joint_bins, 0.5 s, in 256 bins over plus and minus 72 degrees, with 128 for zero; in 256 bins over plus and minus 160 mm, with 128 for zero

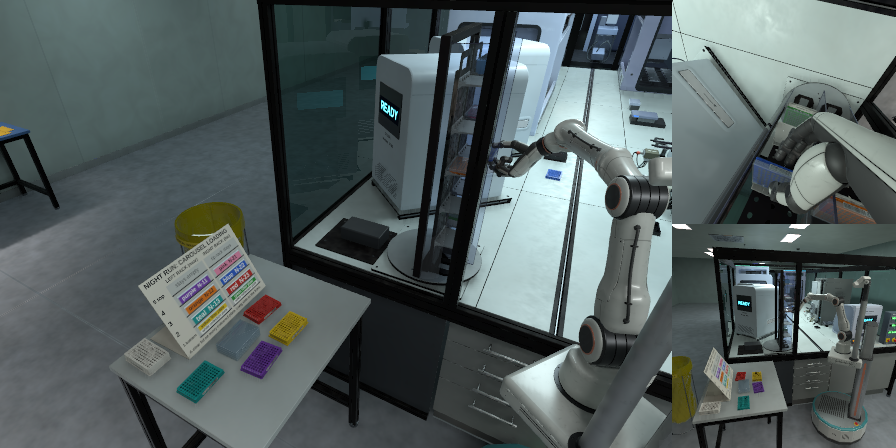R joints 32 16 79 -121 -62 -45, 778 -251 506, 97 24 -5, -4 -2 -100, 37, tips 22 37 177, 34 95 179, 9 95 178, -14 59 88, -31 56 79. Torso joints 584. Base. Camera -278 897 1094, 77 -35 -53, -42 -91 -1

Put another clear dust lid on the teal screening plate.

130 127 129 129 127 127 68 128 128 128 128 128 128 128 128 128 128 127 131 128 128 132 128 128 128 128
